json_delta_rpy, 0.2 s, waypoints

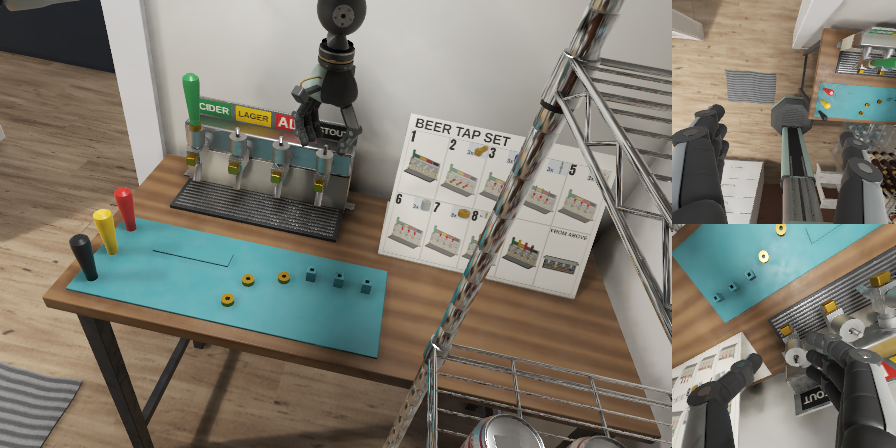R 618 -459 232, -1 -1 -100, 43 90 -1, 50, tips 0 -34 144, 23 33 147, 0 34 147, -23 33 147. L 537 144 543, 0 0 -100, 0 -100 0, 126, tips 0 76 145, 23 -74 147, 0 -74 147, -23 -74 147. Base. Camera -111 -552 671, 75 5 -66, 17 -98 12

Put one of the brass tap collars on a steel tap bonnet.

{"right": {"position": {"x": -23.7, "y": 0.3, "z": 1.7}, "rotation": {"roll": 0.4, "pitch": 0.2, "yaw": 6.8}, "thumb": {"thumb_x": 0.0, "thumb_y": -0.4, "thumb_z": -0.4}, "index": {"index_x": 0.0, "index_y": 0.0, "index_z": -0.4}, "middle": {"middle_x": 0.0, "middle_y": 0.5, "middle_z": -0.1}, "ring": {"ring_x": 0.0, "ring_y": 0.2, "ring_z": 0.1}}, "left": {"position": {"x": -0.3, "y": -0.9, "z": 0.3}, "rotation": {"roll": 0.0, "pitch": -0.1, "yaw": 0.0}}, "base": {"forward": -0.4, "left": 0.1, "turn_left": 0.0}}
